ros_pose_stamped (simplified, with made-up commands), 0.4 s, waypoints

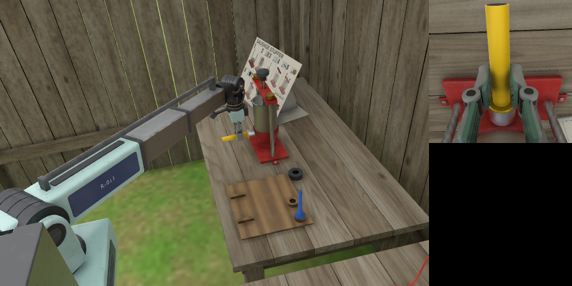R 667 -577 78, 0 -2 -100, 100 0 0, 20. Base. Camera -569 -367 936, 82 -7 -57, -17 -98 -13
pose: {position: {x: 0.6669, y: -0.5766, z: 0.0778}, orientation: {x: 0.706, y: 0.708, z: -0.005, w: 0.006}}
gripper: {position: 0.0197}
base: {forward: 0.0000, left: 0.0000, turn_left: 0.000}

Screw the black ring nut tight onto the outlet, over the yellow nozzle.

pose: {position: {x: 0.6670, y: -0.5764, z: 0.0778}, orientation: {x: 0.707, y: 0.707, z: -0.006, w: 0.006}}
gripper: {position: 0.0399}
